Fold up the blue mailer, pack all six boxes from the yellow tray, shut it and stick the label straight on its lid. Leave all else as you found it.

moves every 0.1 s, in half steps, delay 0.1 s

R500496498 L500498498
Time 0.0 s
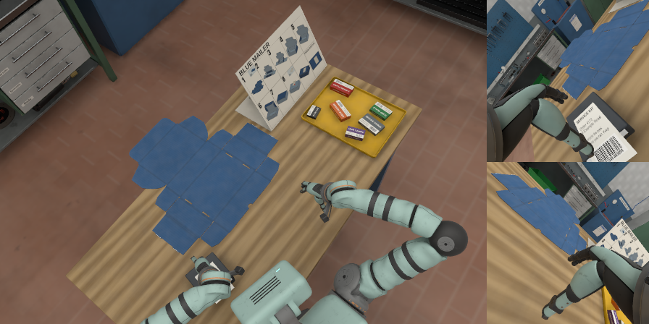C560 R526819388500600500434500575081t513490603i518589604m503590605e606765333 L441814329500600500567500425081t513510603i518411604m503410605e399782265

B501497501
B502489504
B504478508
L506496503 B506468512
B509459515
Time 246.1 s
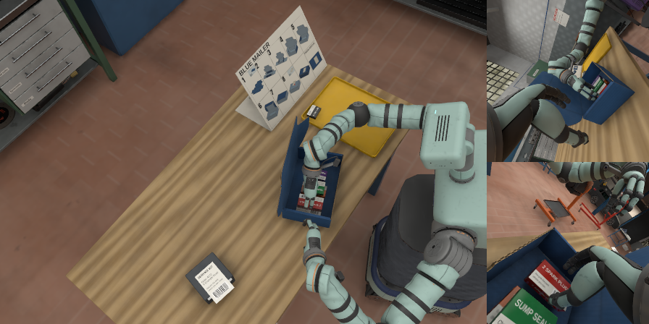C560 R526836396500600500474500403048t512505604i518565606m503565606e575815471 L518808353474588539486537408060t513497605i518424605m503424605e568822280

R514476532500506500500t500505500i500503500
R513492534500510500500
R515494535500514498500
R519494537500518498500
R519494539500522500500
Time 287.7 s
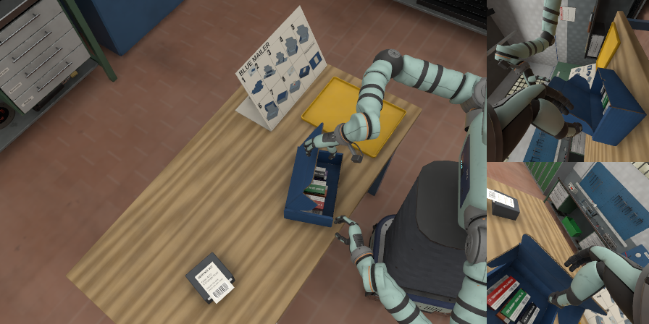C560 R531780409493600501403493524054t513506604i518572606m503572605e588751470 L543811359445568549487551415026t512480604i518441605m503442605e612814270

R546514490
R554520488501500504500
R556524488501500508500
R550532489501500508500
R542540492503500507500i499498500
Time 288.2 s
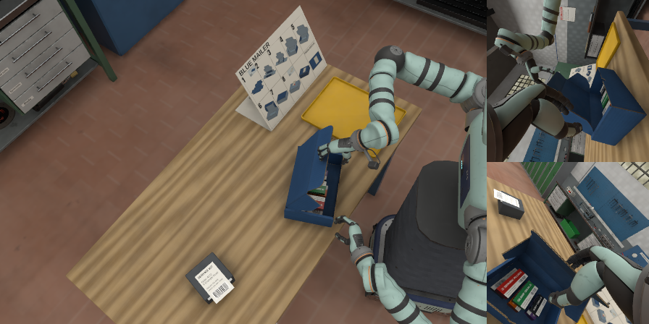C560 R543785406487599502404487524056t513506604i518575605m503575605e590749472 L544811359445568549487551415026t512480604i518441605m503442605e612814270

R531548494503500508500i499497500m500497500e493524495
R521552495504500513500m500496500e491530495
R512554498504500515500i500497500m500494500e490536488
R506552501504502515500i500497500
R498550502504500515500m500493500
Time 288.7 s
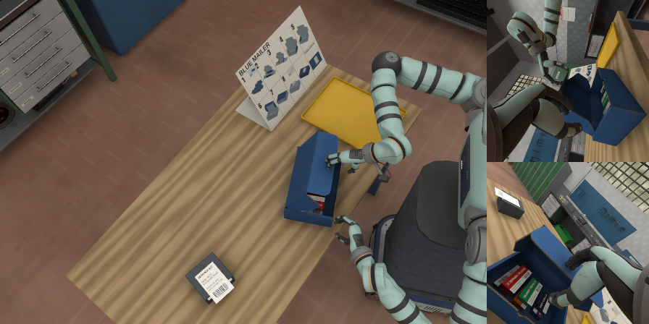C560 R548797405476597505406475523056t513506604i517573605m503576605e588754471 L543811359445568549487551415026t512480604i518441605m503442605e612814270

R492544503502500514500i500498500
R493528505501500508500m500498500
R500506502m500502500
R508476499501500496500m500503500
R514446498499500492500
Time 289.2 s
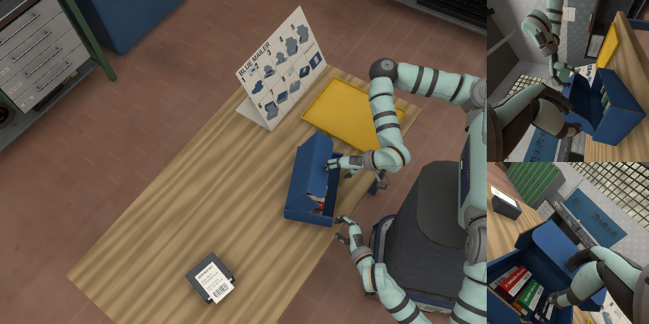C560 R547805405466594507409466523053t513506604i517572605m503571605e587760470 L543811359445568549487551415026t512480604i518441605m503442605e612814270

R504418503496500485500
R491406507496500483500i500501500
R491436505497500490500i500502500
R498476502
hold
